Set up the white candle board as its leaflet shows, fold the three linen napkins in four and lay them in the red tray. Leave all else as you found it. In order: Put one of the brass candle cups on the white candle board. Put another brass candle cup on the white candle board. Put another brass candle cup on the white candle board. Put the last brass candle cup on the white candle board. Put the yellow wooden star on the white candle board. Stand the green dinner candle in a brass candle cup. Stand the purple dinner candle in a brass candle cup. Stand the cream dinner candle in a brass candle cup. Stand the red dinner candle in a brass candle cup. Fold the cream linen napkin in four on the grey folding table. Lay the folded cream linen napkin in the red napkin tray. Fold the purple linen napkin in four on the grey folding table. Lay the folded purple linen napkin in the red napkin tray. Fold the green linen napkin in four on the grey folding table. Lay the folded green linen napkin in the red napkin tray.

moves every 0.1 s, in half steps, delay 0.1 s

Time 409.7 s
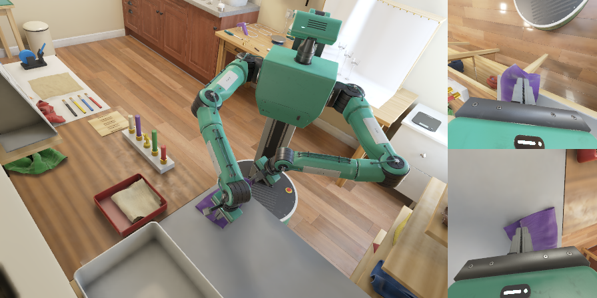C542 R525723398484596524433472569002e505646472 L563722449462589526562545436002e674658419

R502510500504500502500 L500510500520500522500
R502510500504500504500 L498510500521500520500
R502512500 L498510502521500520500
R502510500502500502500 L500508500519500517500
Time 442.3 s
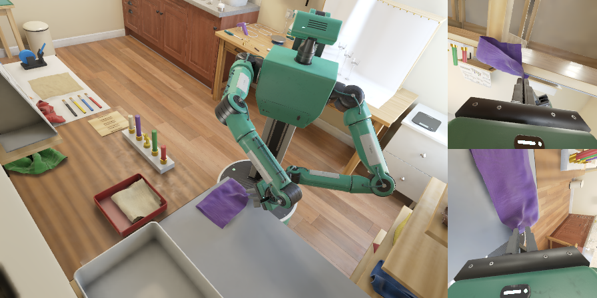C542 R556717425455571554450430551014e527644465 L570729439417500444555510417002e702705447

hold
R506484494
R511472489500500500504
R502468498493496491500e492462503
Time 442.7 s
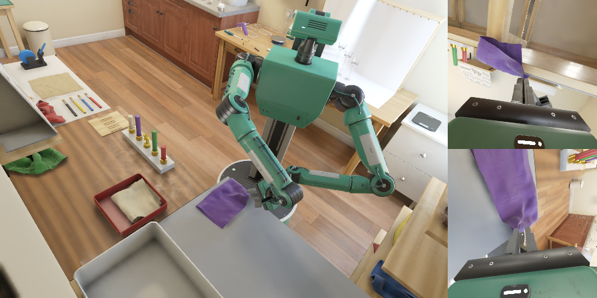C542 R557715424455571554450430551014e528643464 L570729439417500444555510417002e702705447

R489468513485490481500e453436515
R478466524482488477500e426432527
R476468530480488474503
R476468528480486472500
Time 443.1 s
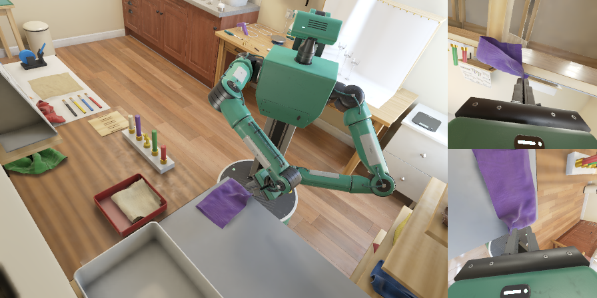C542 R554708427463584540436446554021e514628470 L570728439417500444555510417002e702705447

R478468528480486472500
R478468530480488474500
R478470530480488474504
R478474532480486472500e417484558
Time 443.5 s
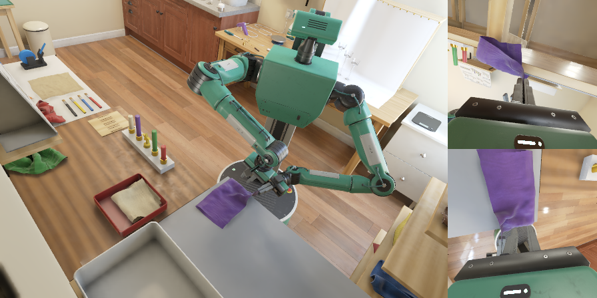C542 R549702432476594525423466554025e499623478 L570729439417500444555510417002e702705447

R475480538482484475503
R468490552489476481500
R461498565495468488504
R457506571499466490500
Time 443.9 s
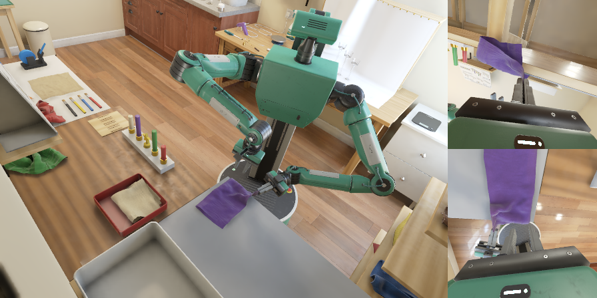C542 R543699442489599511411485543032e481621492 L570729439417500444555510417002e702705447

R456512575499466490503
R456516575499466492500e443514570
R458516575499466492504e444516574
R458516573499466490500e446518580
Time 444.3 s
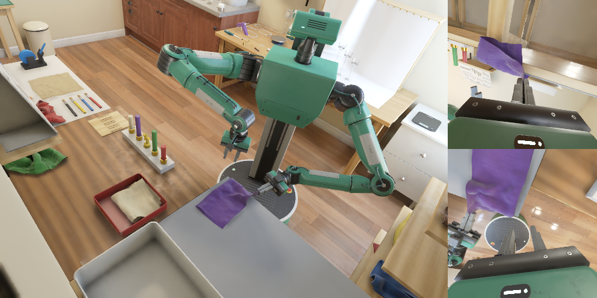C542 R533702458494600507402493518039e467623507 L570729439417500444555510417002e702705447

R461518571499466492503
R470524558498466498500 L500500502
R483532541498468504500
R492536525495470510500
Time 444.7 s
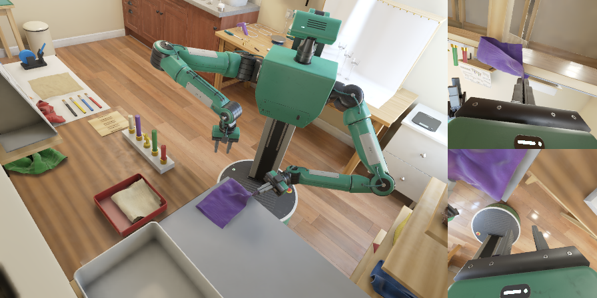C542 R525707472497600504400497491042e456628524 L570729439417500444555509417002e702705447

R497536516495470516505
R501538510495470520500
R504540506493470519503
R506542506493470518500
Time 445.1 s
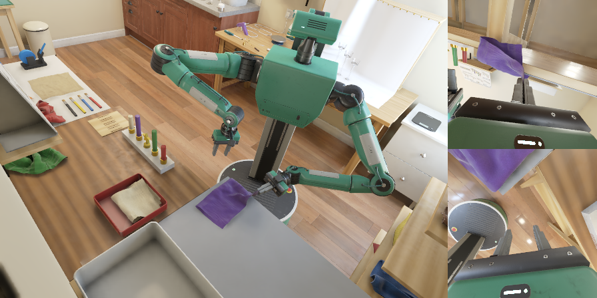C542 R525716475484599498406485469050e457631521 L570729439417500444555510417002e702705447

R506542506493470518503e517510461
R506542506493470518500e523512458
R506540506495470518500e521516459
R506540506495470518500e525520458
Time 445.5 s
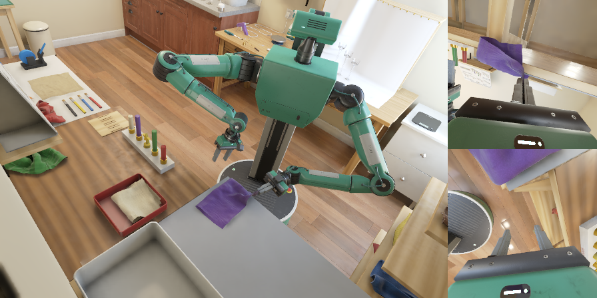C542 R526726476473595488419470449053e461633513 L570729439417500444555510417002e702705447

R504542506493470519505e523528460
R506540506493470519500e519540465
R508538505493470518503e514554475
R510536503491472517500e511566483 Le496500500
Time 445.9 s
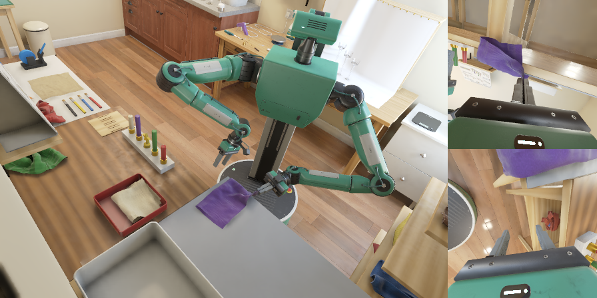C542 R527735477463590476438457434061e466640504 L570729439417500444555510417002e702705447

R510534501487476515500e513568487
R512526499477482512500e515556485
R512518497469488510503e515548485
R512514495467490508500e515556493
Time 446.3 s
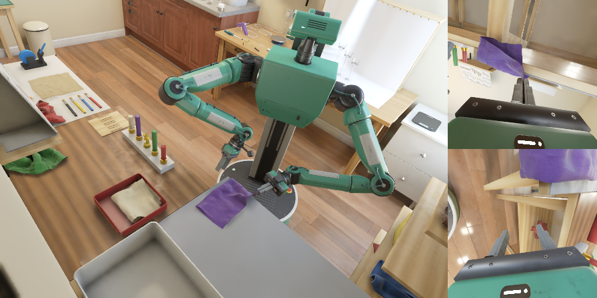C542 R529742476459581458455442432064e469654500 L570729439417500444555510417002e702705447

R512514495465490507500e510570505
R514512495465490509500e509576509
R515510493465490509503e513572511
R516510495465490507500e513568513
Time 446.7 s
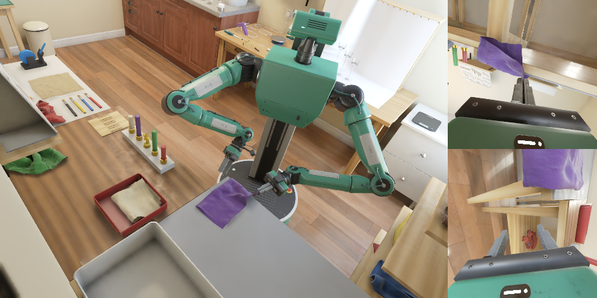C542 R532745475458565436464424446067e471668500 L570729439417500444555510417002e702705447

R516508495465490507500e515566517
R516504495467490508500e515560519
R516502495467490510504e515554515
R518500495467490512500e517552513
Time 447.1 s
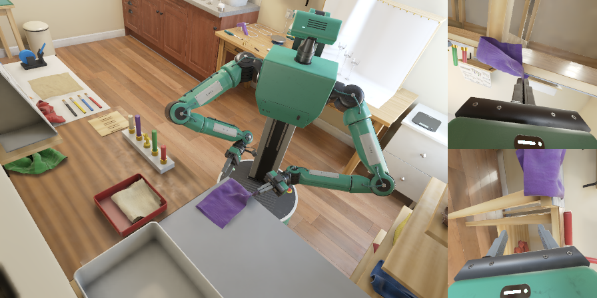C542 R536747474460543419473410465071e474682504 L570729439417500444555510417002e702705447

R524494496467492512505e516558523
R532484496471494518500e510580559
R534474497472498524503e508590577
R528470498476500522500e513572563
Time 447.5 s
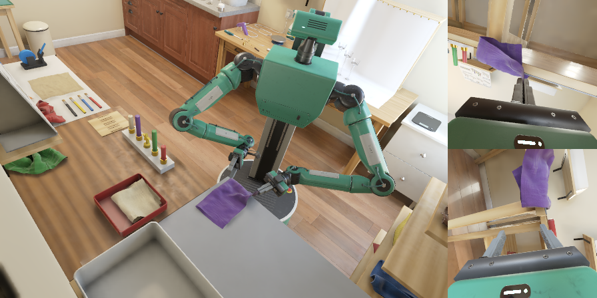C542 R542745473461519410486402486079e478697511 L570729439417500444555510417002e702705447

R524470498481500519500e515548541
R520476497485500515500e512530523
R514486499491500509500e509518513
R508492501496500506500e504510506
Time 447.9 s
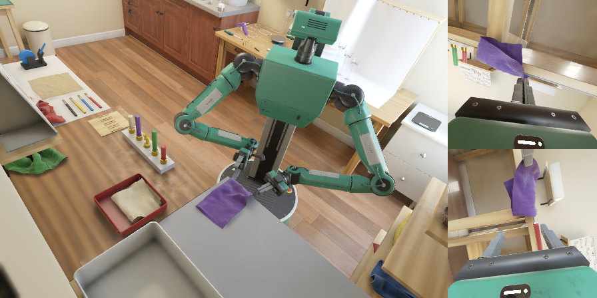C542 R547740472459502409499400499079e481709521 L570729439417500444555510417002e702705447

Re500502500
R500498502
hold
L500496502
L498490504500498496500
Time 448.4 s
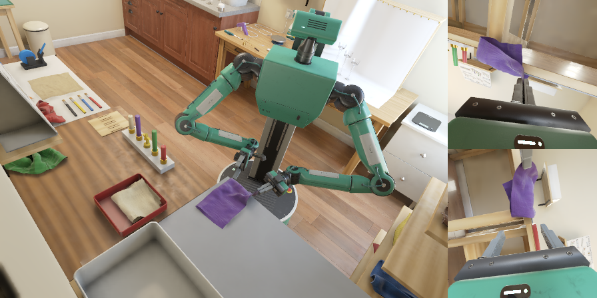C542 R547739472459500409500400500079e482711521 L570729439417500444555510417002e702705447

L494482506505494492500
L487474507507492490500
L483466509509490489500
L483462511509488487500
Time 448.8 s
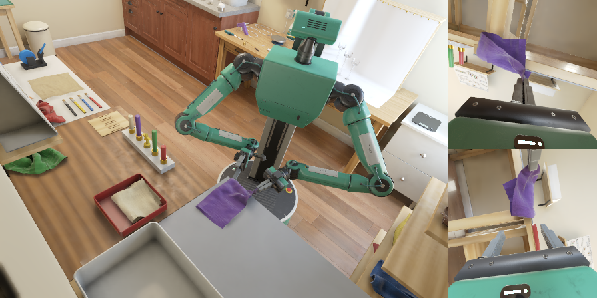C542 R547739472459500409500400500079e482711521 L568725440420507441560509420002e700705445

L483460511509488487500e454492474
L481460513511488487500
L479462512511488485500
L475464512511488485500
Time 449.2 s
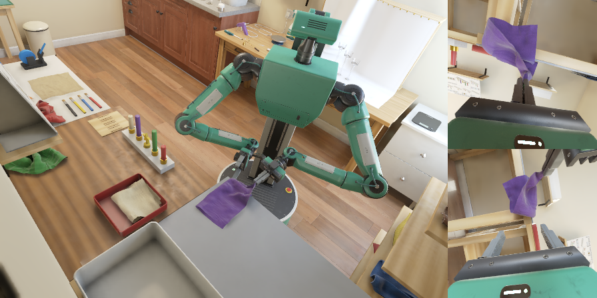C542 R547739472459500409500400500079e482711521 L564716443426520435567508426002e690704440

L473468514511488487500
L469472514511488489500
L465476515511490489500
L463478515511490489500
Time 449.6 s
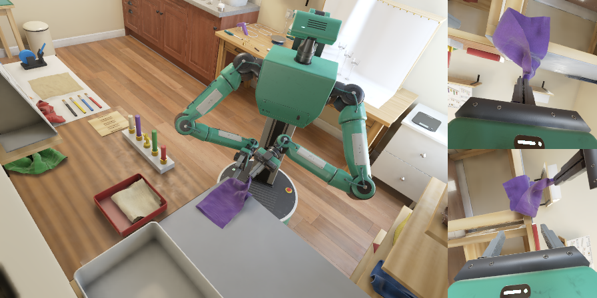C542 R547739472459500409500400500079e482711521 L557710445435533432574507433002e675704437

L463478515511490489500
L463478515513492489500
L465478515513492489500
L465478515511490489500
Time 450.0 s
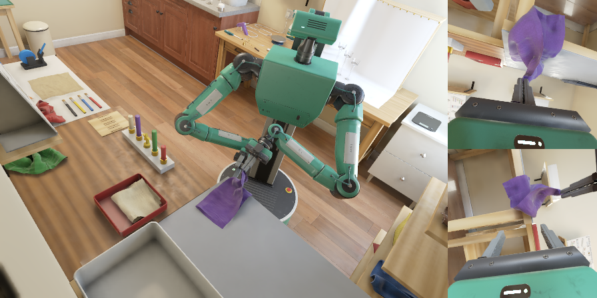C542 R547739472459500409500400500079e482711521 L549706448443545432578506438002e657704437

L465478515511490491500
L469480514511492491500
L475482512509494493500
L483486509504496494500
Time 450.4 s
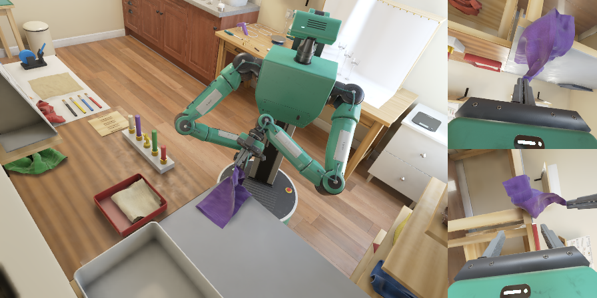C542 R547739472459500409500400500079e482711521 L541701451451555432583504444002e641703438

L490492505502496496500
L496496504
hold
hold
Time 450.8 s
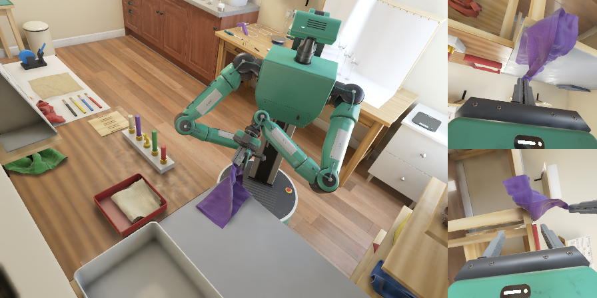C542 R547739472459500409500400500079e482711521 L539700452454557432584503446002e635702440

hold
hold
L504498500
L506498500
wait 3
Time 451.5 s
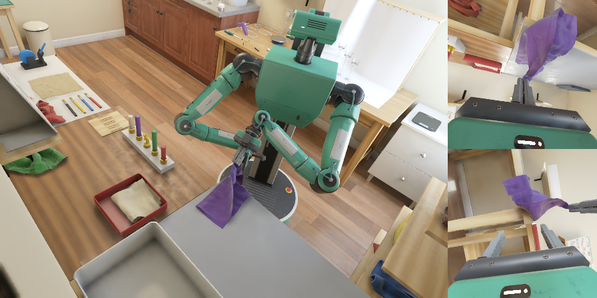C542 R547739472459500409500400500079e482711521 L539700452454557432584503446002e635702440

L506502500502500504500
L512508501501500512500
L520514501503500518500
L526516502502500524500
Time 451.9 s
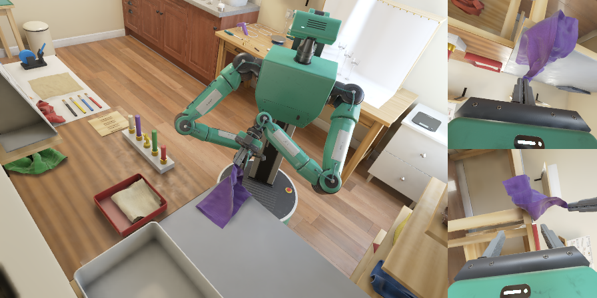C542 R547739472459500409500400500079e482711521 L541702452450555433583509446002e638704440

L528518502502500526500
L528518502502502528500
L528520502504502528500
L528520502504502528500
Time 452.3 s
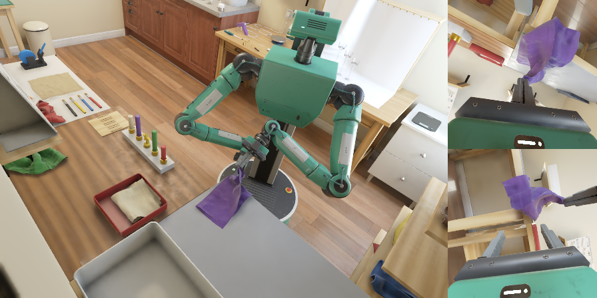C542 R547739472459500409500400500079e481711521 L547706452440545435579527445002e652710441

L528518502506502527500
L528518502510500527500
L524518500512500527500
L522518498514502527500
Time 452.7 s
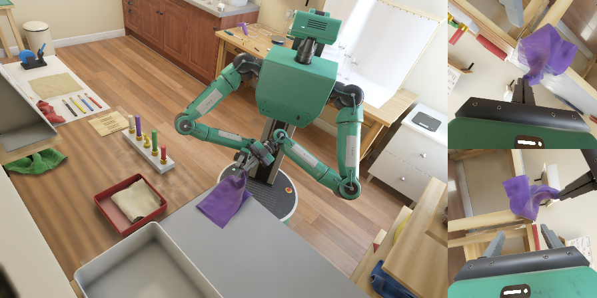C542 R547739472459500409500400500079e481711521 L552710453431536438572546448002e668715445

L522518498518502527500
L524518498518502527500
L524516498516502527500
L522516498516502527500
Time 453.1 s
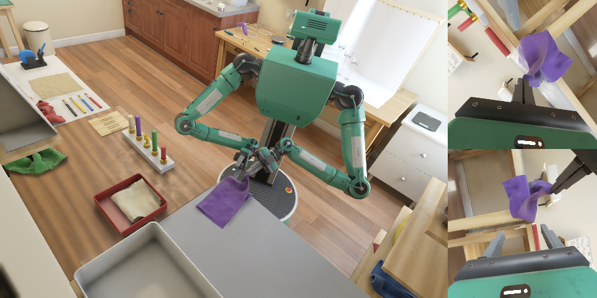C542 R547739472459500409500400500079e481711521 L557715452423529443559566454002e683718451

L522516498516502527500
L522518498518502527500
L522518498518502527500
L520516497518504525500
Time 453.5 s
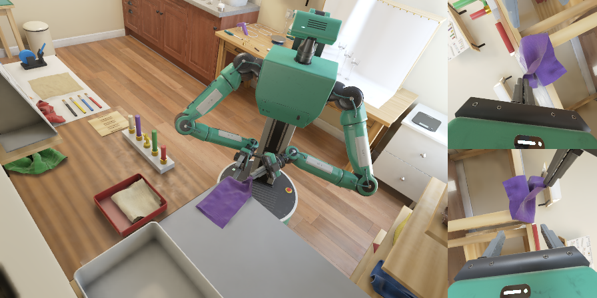C542 R547739472459500409500400500079e481711521 L562718451417520447543583464002e696721459

L516516499520504524500
L514516499520504524500
L514516497520504524500
L514516497522506524500
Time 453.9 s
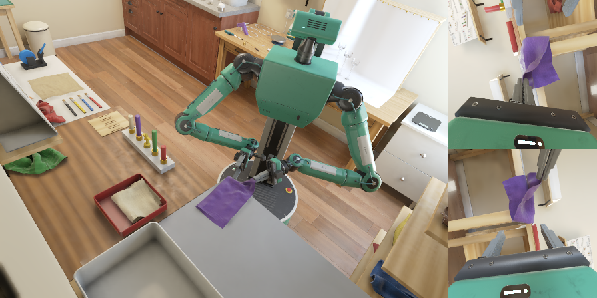C542 R547739472459500409500400500079e481711521 L565722450413512452525594477002e705723467

L512514499522506524500
L512514497520504524500
L512512499519504519500
L512512499517504517500
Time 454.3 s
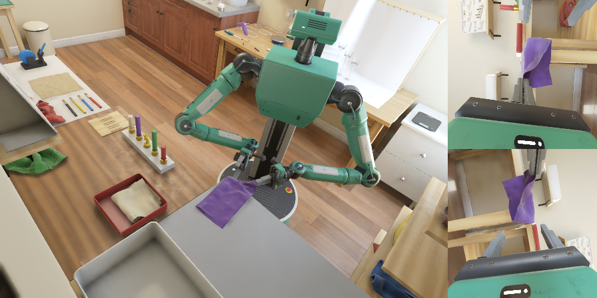C542 R547739472459500409500400500079e481711521 L568726449409503458506600494002e711727482

L508508501511502513500
L504506500507500509500
L502500500
hold
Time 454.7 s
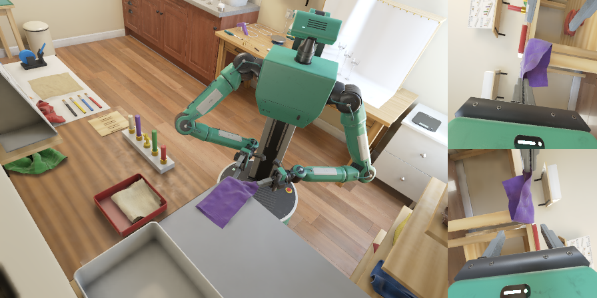C542 R547739472459500409500400500079e481711521 L569728448409499459499600500002e711730489

hold
hold
L500498502500502500500
hold
L502500502
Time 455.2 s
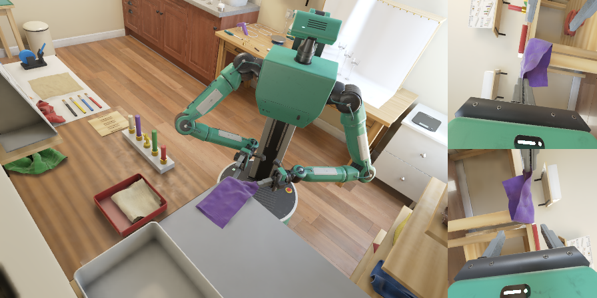C542 R547739472459500409500400500079e481711521 L570727448409499459499600500002e711730489

L504502504
L505504508
L505504510
L505504508
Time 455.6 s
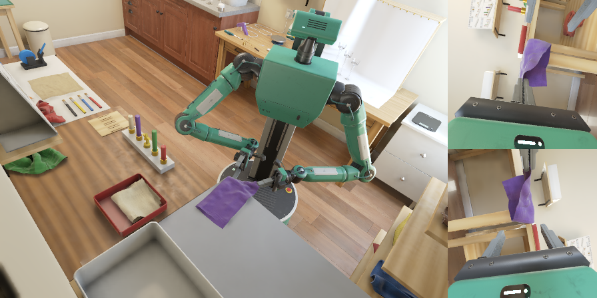C542 R547739472459500409500400500079e481711521 L570728449409499460499600500002e712730491

L506502506
L504502504
L504500504
L502500504
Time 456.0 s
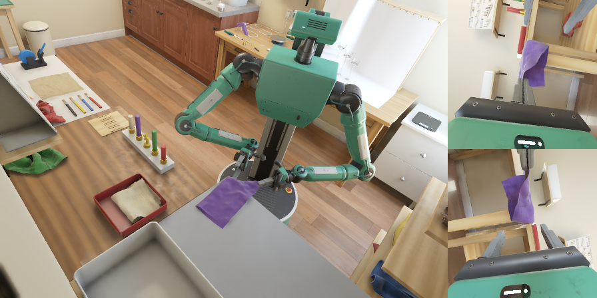C542 R547739472459500409500400500079e481711521 L571729450409499459499600500002e712731493

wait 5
L500498502
hold
hold
L500498502500500500512
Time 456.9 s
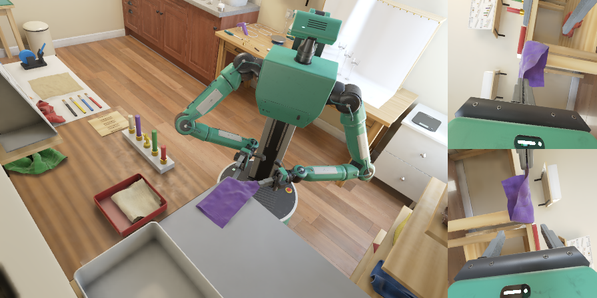C542 R547739472459500409500400500079e481711521 L571729451409499459499600500002e712731494

hold
hold
hold
hold
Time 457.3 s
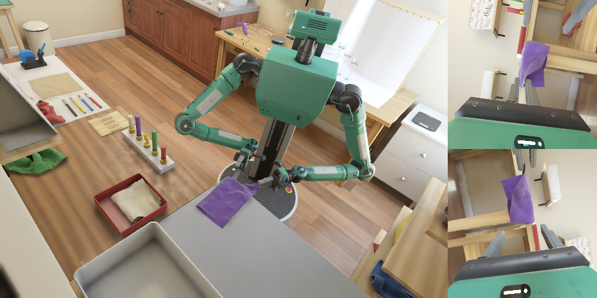C542 R547739472459500409500400500079e481711521 L571729451409499459499600500014e712731494

hold
L504498504500500500504
L510498507500500500513
L517498509
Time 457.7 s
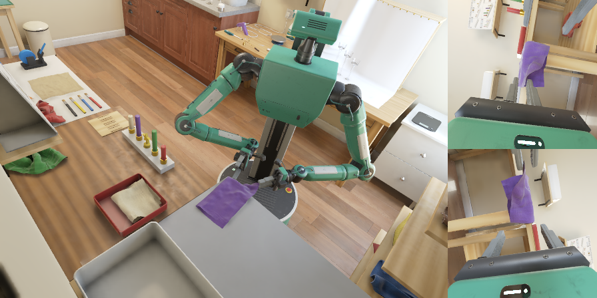C542 R547739472459500409500400500079e481711521 L572729451409499459499600500027e713730495

L521500512500498500521
L519508511500496500500
L513516511500492500516e498512548
L505518510500490500500e488516551
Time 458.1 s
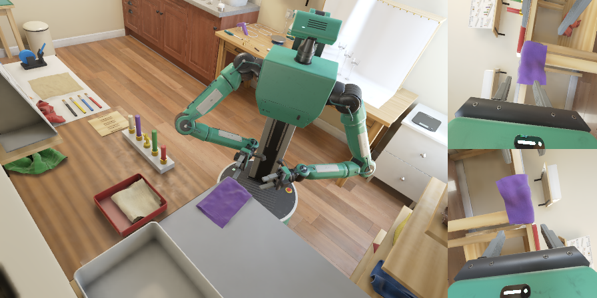C542 R547739472459500409500400500079e481711521 L576730453409500458499600500058e715730500

L501518508500490500507e484516551
L502514504e487512539
L502508504500496500500e490508525
Le495504512
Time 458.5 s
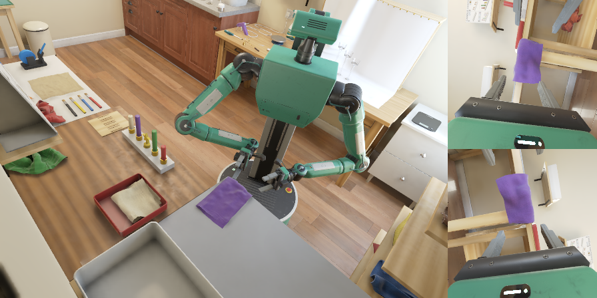C542 R547739472459500409500400500079e481710521 L576734454412500452500600500070e713733510

L500500502
hold
hold
hold
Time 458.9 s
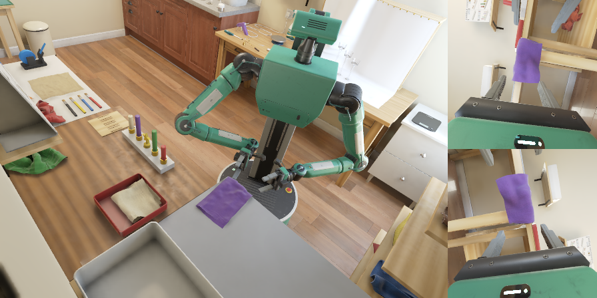C542 R547739472459500409500400500079e481711521 L576734454413500452499600500070e712734512

hold
hold
hold
hold
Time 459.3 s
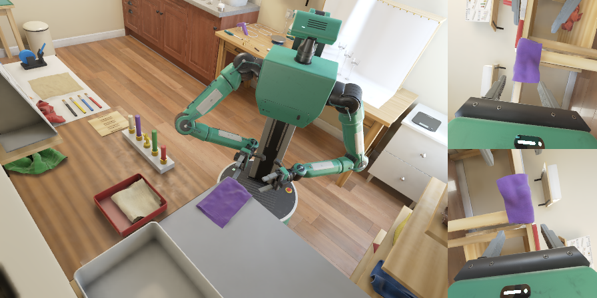C542 R547739472459500409500400500079e481711521 L576734454413500452499600500070e712734512

hold
R502498494500500500504 L494502496500500500507
R503496484500498500509e499504510 L487506489500500500522
R506496474e499510518 L477510482
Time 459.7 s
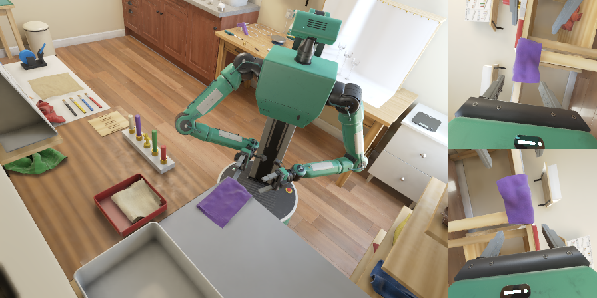C542 R548739471459500409500400500088e482711521 L575735453413500452499600500087e712734512

R506496470500500500506e503514520 L472514476500500500516
R505494464e505516518 L470516472e466514477
R501496462e503514518 L468514470e466514473
R495496464e499510520 L466508469e467510463
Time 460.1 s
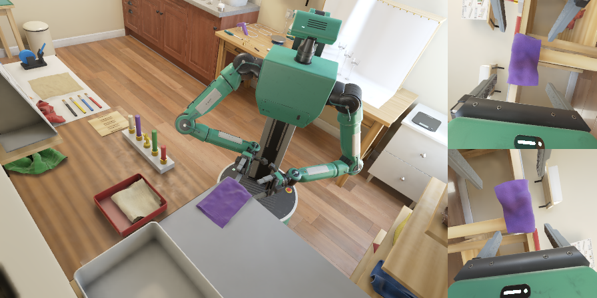C542 R548739463459500409500400499094e482713525 L569738448413500452499600500108e705737508

R486496467e494506522 L466504469e469506456
R482498469 L466502469e469504454
R480500470 L466500467e469502456
R482498473 L472498470e471500462
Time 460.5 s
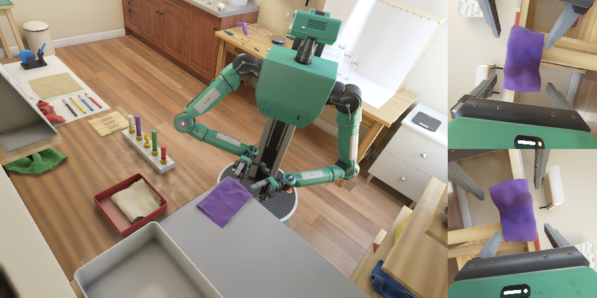C542 R545738456459500409500400499094e481714529 L561739440412500452499600501108e698739500

R484498477 L476498476e476500468
R489498483 L483498485e482500477
R495498490 L489498491e489500485
R498498496 Le495500492
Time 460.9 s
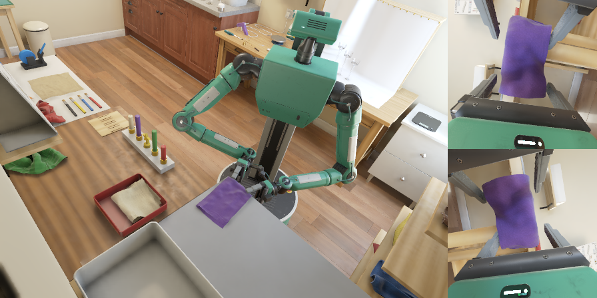C542 R542738451459500409500400499094e479712528 L556739435412500452499600501108e692739493

R500498500498500500500 L500498500
R500498502
hold
R500498502500500500492 L502498502498500500489
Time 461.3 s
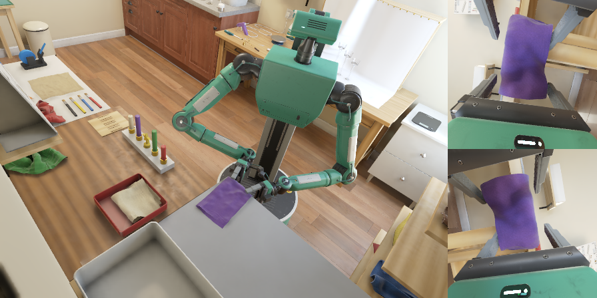C542 R542738450459500409500400500094e479712527 L556739435412500452499600501108e692739492

R502494502 L502492502
R504488504500500500489 L502486502500500500486
R506488506 L506484504
R507488509500500500491 L509482509500500500490
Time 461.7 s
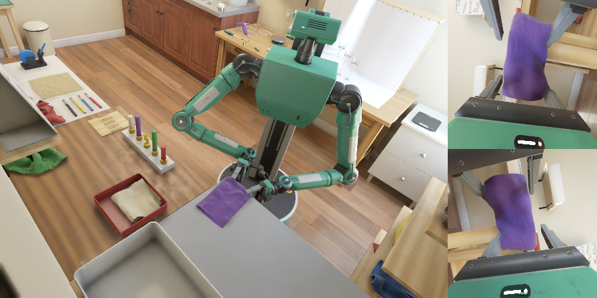C542 R542737451459500409500400500079e479712527 L556738435412500452500600500084e693739491

R513486513 L515484515500500500489
R515486515500500500492 L517484517500500500488
R515488515 L519484519e522492500
R515486515500500500489e507514513 L520484522500500502488e524492502
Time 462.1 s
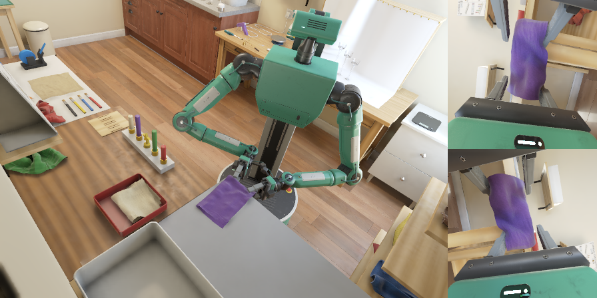C542 R544735453459500409500400500062e480712528 L559734438412500452500600500062e697737489

R515484515e508518521 L520482522e522492504
R513482515498500500489e509516517 L521480520498500500487
R513482513e507512515 L517480517
R509482509500500500491e505510512 L511482513500500500491
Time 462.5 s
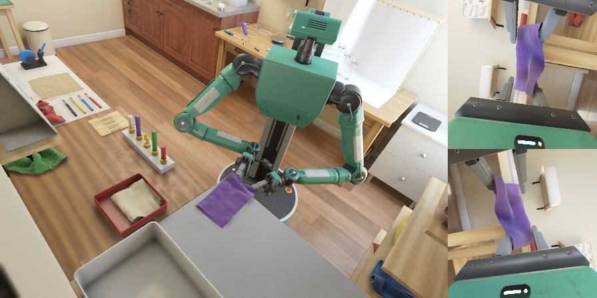C542 R547731456459500409500400500040e481716531 L564731443412500452500600500037e702735490

R506484506e504506506 L508482507
R504484504500500500496 L504484504500500500495
R502488502 L500490502
R500494500 L498494498
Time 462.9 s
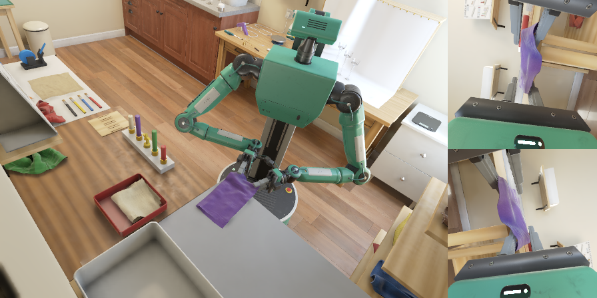C542 R549728457459501409500400499028e482717532 L565727444412500452500600500023e704733488

R498498500
hold
hold
L500498502
R502498502500500502472 L500498502500500500476
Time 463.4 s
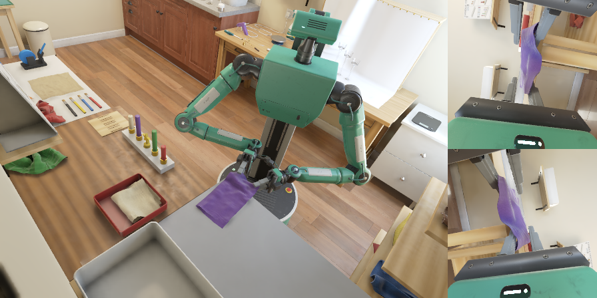C542 R548728457459501409500400500028e482717532 L565727443412500452500600500023e704733487

hold
hold
hold
hold
